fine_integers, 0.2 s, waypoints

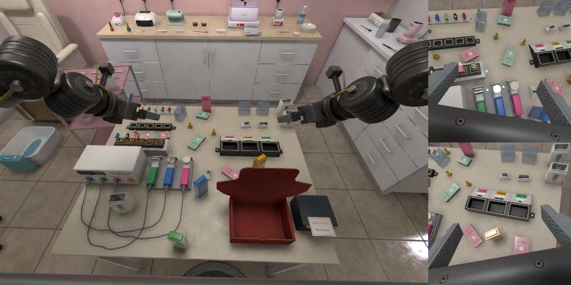R 560 -249 353, 62 25 -74, 37 -93 0, 110. L 562 241 354, 62 -25 -74, -38 -93 0, 110. Base. Camera 126 1 742, 63 1 -78, 2 -100 0
55982,-24907,35273,-27625,-5308,-10569,11000,56221,24137,35383,27571,-5364,10545,11000,0,0,0

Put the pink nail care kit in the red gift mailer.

56008,-24819,35276,-27625,-5499,-10608,11000,56200,24203,35398,27525,-5298,10612,11000,1033,-101,-1985
